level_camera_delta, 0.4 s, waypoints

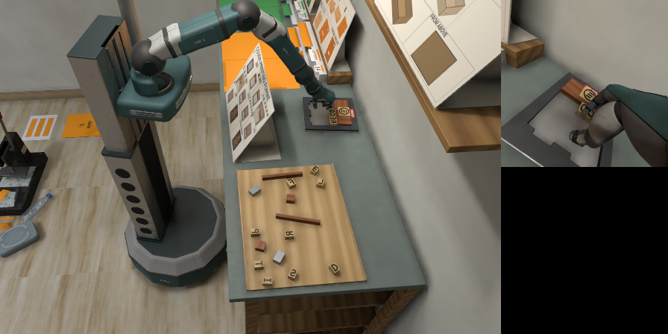R 312 1116 1254, -6 98 20, 100 6 -3, 21, tips 16 22 125, 15 73 126, 6 43 74. Base. Camera 1172, 0 77 63, 100 0 0

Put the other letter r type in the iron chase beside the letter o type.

R503472467498500493499t500500500i500499500m500501499 B500500500
